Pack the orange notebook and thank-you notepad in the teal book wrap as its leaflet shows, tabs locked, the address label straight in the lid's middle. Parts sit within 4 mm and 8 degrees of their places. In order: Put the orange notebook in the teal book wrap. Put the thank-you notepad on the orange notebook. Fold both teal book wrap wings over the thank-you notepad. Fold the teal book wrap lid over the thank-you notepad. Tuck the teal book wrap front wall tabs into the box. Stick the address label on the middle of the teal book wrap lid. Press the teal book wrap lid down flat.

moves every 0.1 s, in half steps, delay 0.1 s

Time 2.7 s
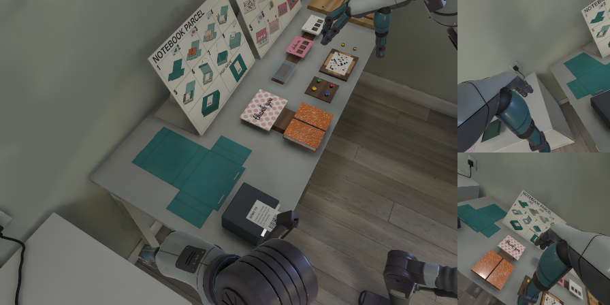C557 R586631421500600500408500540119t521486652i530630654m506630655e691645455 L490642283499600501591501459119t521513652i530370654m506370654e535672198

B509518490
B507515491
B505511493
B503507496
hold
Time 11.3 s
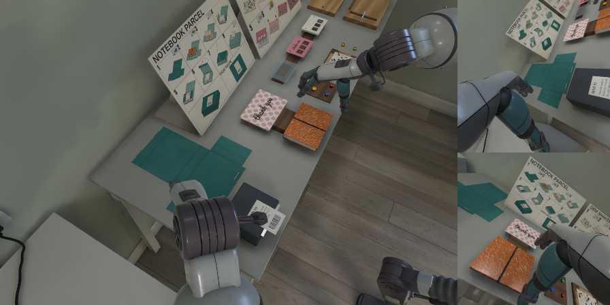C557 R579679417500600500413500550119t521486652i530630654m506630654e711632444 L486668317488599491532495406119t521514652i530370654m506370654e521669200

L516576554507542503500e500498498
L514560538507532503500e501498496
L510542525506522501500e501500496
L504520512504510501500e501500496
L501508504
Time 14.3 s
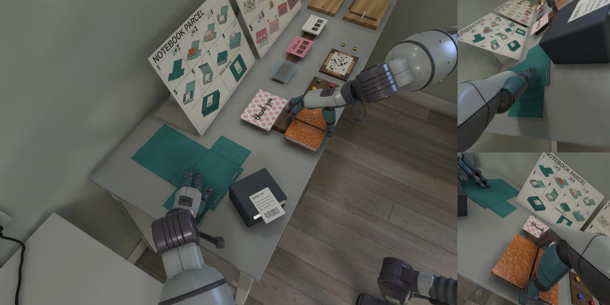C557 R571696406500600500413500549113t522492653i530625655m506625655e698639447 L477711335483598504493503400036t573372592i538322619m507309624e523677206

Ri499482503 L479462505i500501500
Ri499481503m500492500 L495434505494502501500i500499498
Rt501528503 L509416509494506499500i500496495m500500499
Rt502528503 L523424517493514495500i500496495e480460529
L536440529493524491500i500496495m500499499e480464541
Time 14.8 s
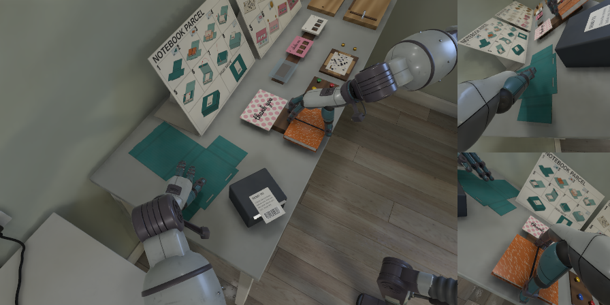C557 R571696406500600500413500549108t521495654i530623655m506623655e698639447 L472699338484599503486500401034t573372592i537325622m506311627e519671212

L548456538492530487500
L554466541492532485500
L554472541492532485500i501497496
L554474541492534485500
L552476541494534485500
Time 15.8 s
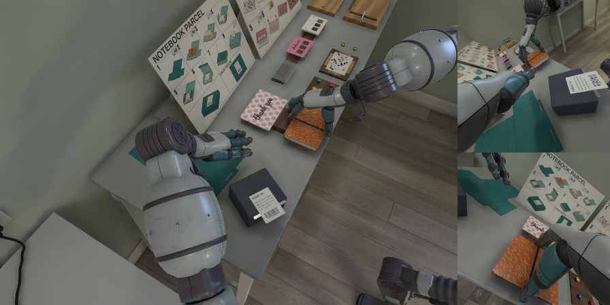C557 R571696406500600500413500549108t521495654i530623655m506623655e698639447 L500680357505600493433498426036t573372592i538322619m506310626e514661246

L543480532492526489500
L521492517495512495500
L505498505
R500502500
L500500500500500500500
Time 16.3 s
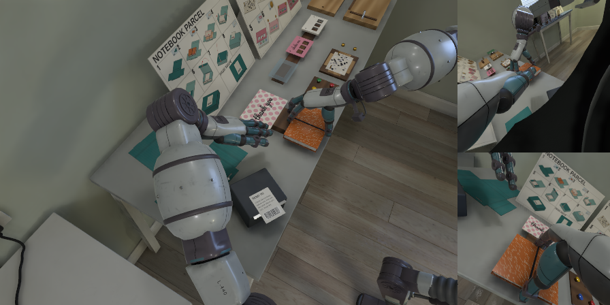C557 R571696406500600500413500549108t521495654i530623655m506623655e698639447 L509676363510599486421500439036t573372592i538321619m506310626e515657259

Lt502502501i499502502m500501501
Lt519517510i495511512m499522517
Lt527550531i489524521m499579528
Lt506584551i488532523m501620493
Lt458604550i490529517m503601449
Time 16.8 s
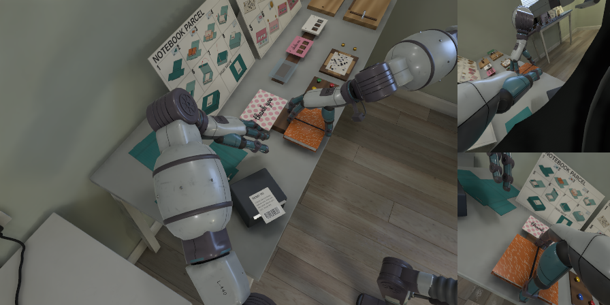C557 R571696406500600500413500549108t521495654i530624655m506623655e698639447 L509676363510599486421500439031t592392605i532337634m505345649e515657259

Lt431589529i495521510
Lt441555507
Lt473524498m501503491
Lt489510497m500500494
L504504501504496501500t494497500i500503501
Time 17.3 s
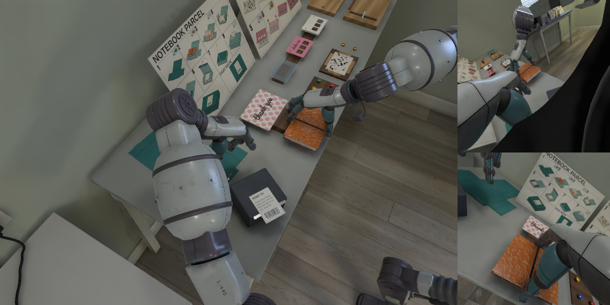C557 R571696406500600500413500549108t521495654i530624655m506623655e698639447 L509676363511599486421500439080t528510653i522372653m508446597e515657259

L515512506511486507500t495492500i499506501
L523518507518478512500t497489500i499508501
L527520506520476513500t499490500i499508500
L523518505518480510500t500490500i500506499
L512518502509488505500t500490500i500504498
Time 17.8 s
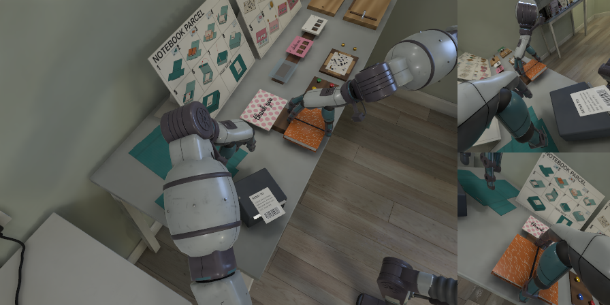C557 R571696406500600500413500549108t521495654i530624655m506623655e698639447 L513679365504600498430502429065t521500653i521384656m508446593e515664249

L504518499t500491499i500505499
L502518500t501490493i500507500
L502516498t500495497i500509496
L502516498t500498495i501509492
L502518498t499501500i500503496
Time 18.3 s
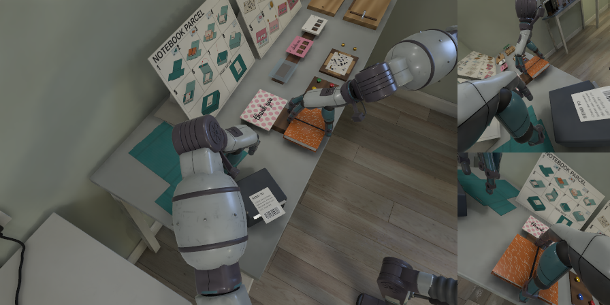C557 R571696406500600500413500549108t522495654i530624655m506623655e698639447 L515684365502600502433503426044t522484649i521396654m508446593e516668245

L502518498i500501496
R500502500 L502518498t501499498e501504492
L502516498t500498497
L502516498
L502516498t500500499
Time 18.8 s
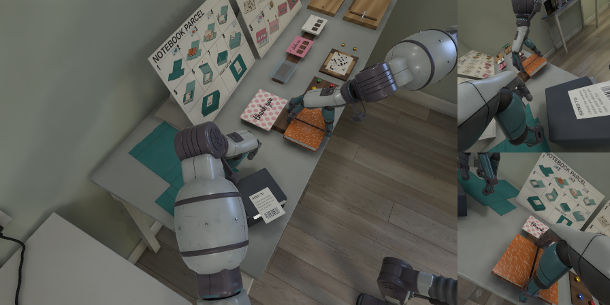C557 R571696406500600500413500549108t521495654i530624655m506624655e698639447 L515688364502600502433503426040t522484646i522401647m508446593e517670243

L500516498
L500516498
L502518498
L502518498
L503514492
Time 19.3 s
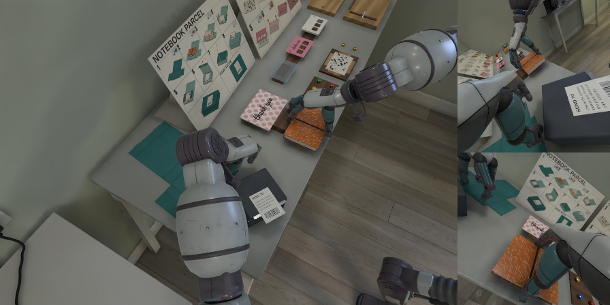C557 R571696406500600500413500549108t521495654i530624655m506624655e698639447 L516692364502600502433503426040t522483645i522401646m508446593e517672242

L508506483
L508500473502498500500
L503500467500496500500
L499500464500494500500t505502500
L497500462500492500500t508503500
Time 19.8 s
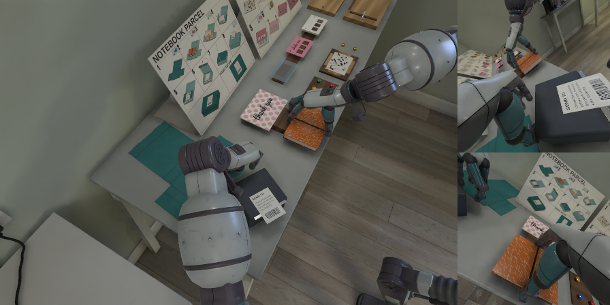C557 R571696406500600500413500549108t522495654i530624655m506623655e698639447 L517694359502600503434503425037t516480645i522401646m508446593e518674237

L499500462500492500500t509504500
L501500462500490500500t510505500e501500451
L505500463502490500500t511505500
L505500463502490500500t511505500
L507500465500490498500t511504500
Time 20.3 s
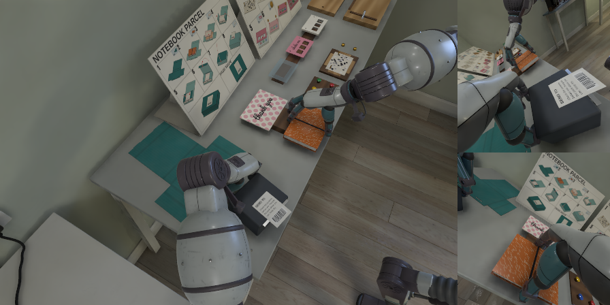C557 R571696406500600500413500549108t522495654i530624655m506623655e698639447 L516694350502600503438503422039t518482644i522401646m508446593e518675227

L509500464500492500500t510504500
L510500468500494500500
Rt500527503i500483503m500492501
hold
Lt505503501i500502500
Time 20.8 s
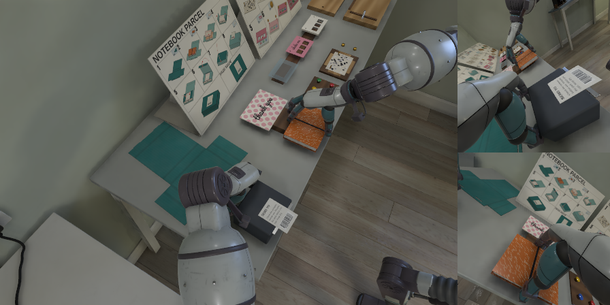C557 R571696406500600500413500549108t522495654i530623655m506623655e698639447 L516694344502600502443503418041t524483644i522400646m508446593e519675219

hold
R498490498 L494496501t504503501
R493464495 L471492512
R474450486 L448488516504498499500t502502500
R441464470500502500500 L428486508506492499500t496499500
R415484460500504500500 L416488490508486499500t495498500e497486490
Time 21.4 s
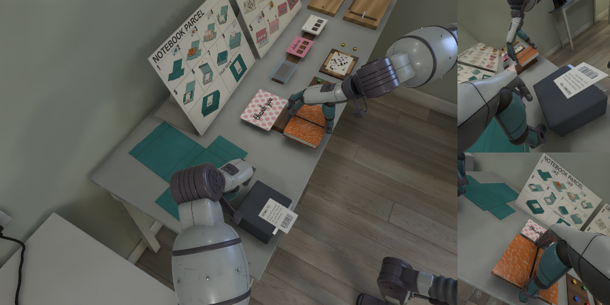C557 R569690405500600500413500549108t521495654i530623655m506623655e695639447 L511693346503600503443504418042t528486645i522401646m508446593e518674222

R404496453500504500500 L409488473510482499500t496498500i500499500e500488472
R406498449500504500500 L408486461510478499500e503494465
R408498449500504500500 L409484458512478496500t499499500e503496467
R408498450502504502500 L409484458512478496500e504494469
R406498453502504502500 L407488459512478498500e502494473
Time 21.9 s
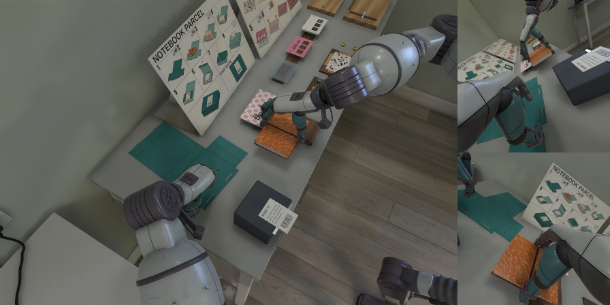C557 R545688393500600499415501552108t521495654i530623655m506623655e662645447 L487689340505599512458513410040t523483645i522401646m508446593e518672217

R406498453500504500500 L407488459512478498500e501496478
R406498453500504500500e390506465 L409488458512478496500e501494482
R408498450500504502500e395504460 L411486460510480497500
R408498450500504502500e401502458 L409486460510480499500
R408500452500504502500t502526502i499483503e404504453 L427488468510482499500
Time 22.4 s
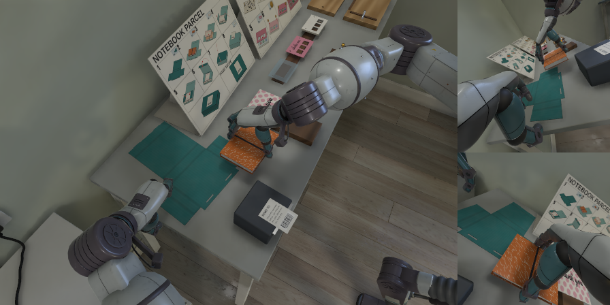C557 R519688380501600499417501556108t521495654i530623655m506623655e631648439 L462685329506597523477524406040t522483646i522401646m508446593e518670212

R406498453502504502500e408502449 L463494483
R410502452502506502500e411502446 L491498495500496502500
R413506454e419504445
R428522464500504502500e439512452
R456546478e469522470
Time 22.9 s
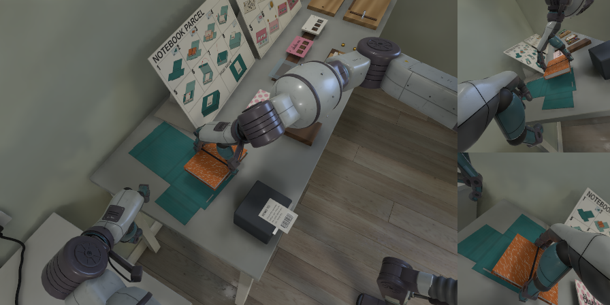C557 R495689368501600500420501559107t522496654i530624655m506623655e606649424 L452684325504596528485528405040t522483646i522401646m508446593e518669211

R483554492e494526489
R498532500
R500506502
hold
hold
